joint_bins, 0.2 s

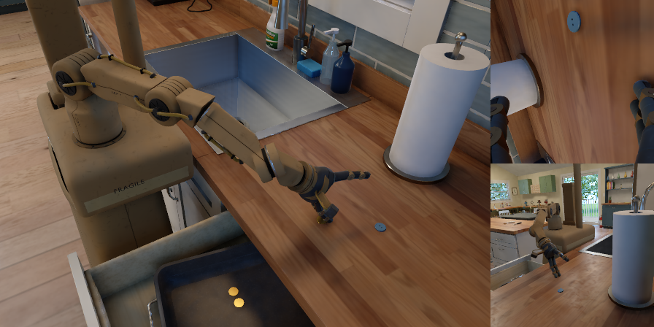R joints -30 82 35 48 49 79, 468 395 59, 15 77 -62, -12 -61 -78, 106, tips 0 -64 122, 10 59 124, -10 59 124. Torso joints 536. Camera 861 -79 636, -66 39 -64, 51 86 0

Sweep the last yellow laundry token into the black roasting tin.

137 119 134 93 151 126 255 128 128 128 128 129 127 128 130 127 128
